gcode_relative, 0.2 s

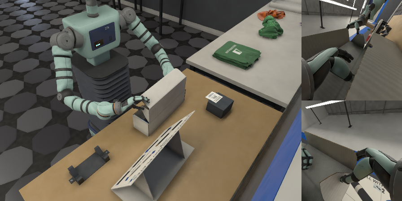R 605 -157 1008, 59 69 -41, 35 24 91, 56, tips 13 5 105, 18 73 105, 3 73 105. L 595 16 909, 51 -52 -69, -23 68 -69, 54, tips 13 -6 102, 18 -73 106, 4 -73 105. Base. Camera 1113 -639 1705, -50 52 -69, 73 69 -1

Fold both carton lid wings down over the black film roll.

T1 G91 G1 X1.9 Y-17.2 Z-0.6 A0.3 B0.8 C-2.3 S54.0
T2 G91 G1 X0.0 Y0.0 Z0.0 A0.0 B0.0 C0.0 S66.0
